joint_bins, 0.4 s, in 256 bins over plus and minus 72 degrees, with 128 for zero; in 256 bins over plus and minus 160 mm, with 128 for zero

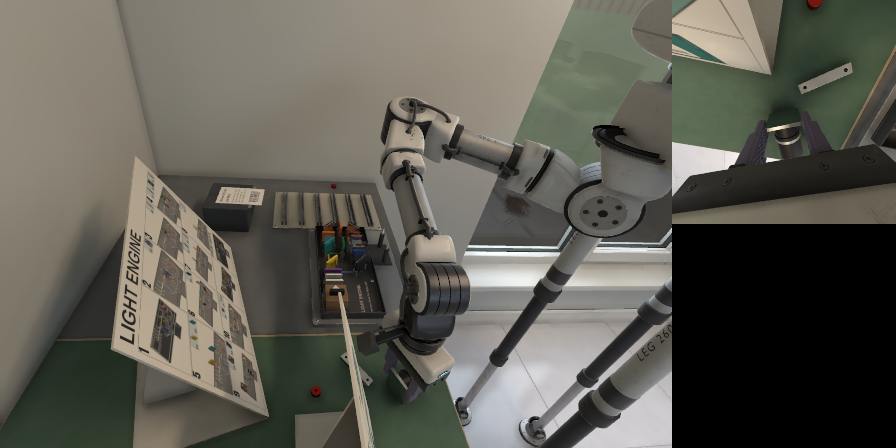R joints 22 97 -101 128 88 -77 65, 527 245 842, 1 0 -100, 65 -76 0, 45. Torso joints 629. Base. Camera 636 575 1389, 8 -80 -60, -98 -17 10

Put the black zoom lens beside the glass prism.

132 135 142 130 142 122 125 83 128 128 128 128
